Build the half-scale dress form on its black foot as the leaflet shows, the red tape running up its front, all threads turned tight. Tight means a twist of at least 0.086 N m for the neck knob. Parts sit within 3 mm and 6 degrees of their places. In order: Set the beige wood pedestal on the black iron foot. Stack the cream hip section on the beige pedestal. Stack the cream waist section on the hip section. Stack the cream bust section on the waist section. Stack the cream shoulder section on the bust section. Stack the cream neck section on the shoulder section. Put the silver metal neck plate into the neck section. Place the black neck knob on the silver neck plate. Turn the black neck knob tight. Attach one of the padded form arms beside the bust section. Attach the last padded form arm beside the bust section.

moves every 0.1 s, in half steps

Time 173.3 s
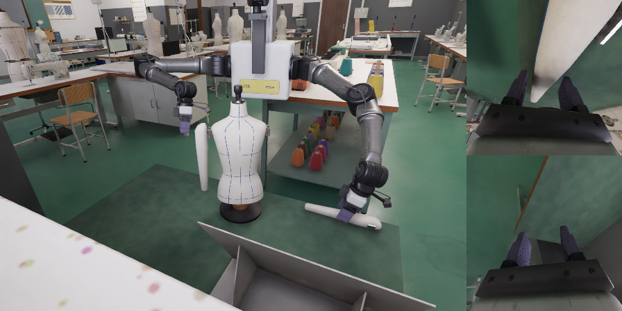C527 R445611523491596474526477406053e391549590 L593657432471595512460500408056e622573497

L496524501
L500508500500500500500
hold
L500500500500500500460
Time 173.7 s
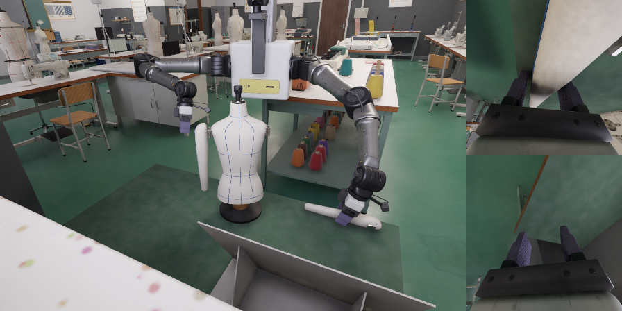C527 R445611523491596474526477406053e391549590 L593660432471595512460500408056e620576497

L500500500500500500460
L500500500500500500460
hold
hold
L500500500500500500460
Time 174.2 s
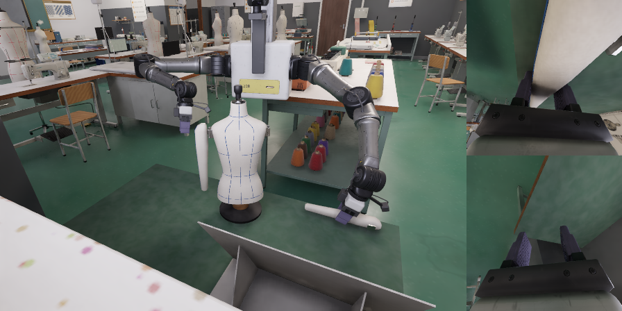C527 R445611523491596474526477406053e391549590 L593660432471595512460500408038e620576497

L500500500500500500461
hold
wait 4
L502482498
L504464497
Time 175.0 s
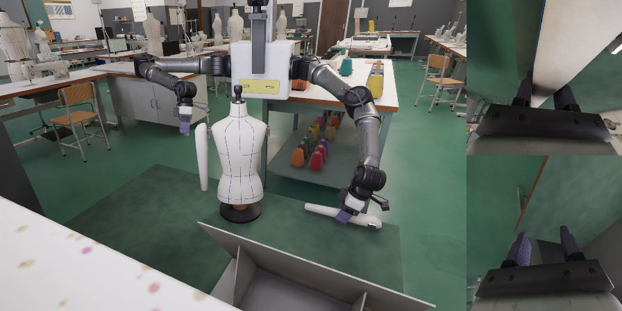C527 R444611523491596474526477406053e391549590 L593658432471595512460500408037e621575497

L500444500496504501500
L493434507492508501500
L478420515478516499500
L465410523466522499500
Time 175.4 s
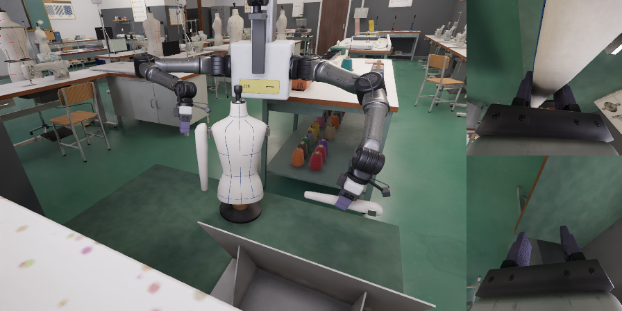C527 R445611523491596474526477406053e391549590 L590644434473596504453490413037e629563498

L457402528455528496500e573424532
L455402528450532491500e568440539
L453404527446532487500e553448535
L453406525441532484500e543460531
